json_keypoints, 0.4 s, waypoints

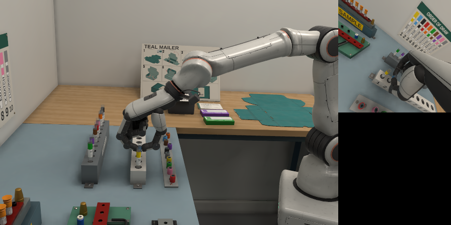R 614 364 79, 8 3 -100, 91 40 8, 0, tips 24 50 154, 27 80 157, 10 64 89, -14 61 79, -31 59 72. Camera 268 1184 514, 29 -90 -33, -95 -32 6
{"arm": {"points": [604.7, 360.8, 198.9, 604.8, 360.2, 78.4, 623.4, 368.2, 80.1], "thumb": [24.3, 50.1, 154.2], "index": [26.6, 79.8, 156.6], "middle": [9.5, 63.5, 89.0], "ring": [-14.0, 61.2, 79.3], "little": [-31.0, 59.5, 72.4]}}

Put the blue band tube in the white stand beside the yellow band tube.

{"arm": {"points": [604.4, 360.2, 197.7, 602.1, 358.5, 77.0, 625.6, 368.7, 79.2], "thumb": [24.2, 46.0, 154.2], "index": [26.7, 84.0, 156.6], "middle": [9.5, 63.6, 89.0], "ring": [-14.1, 61.6, 78.9], "little": [-30.5, 59.5, 72.5]}}
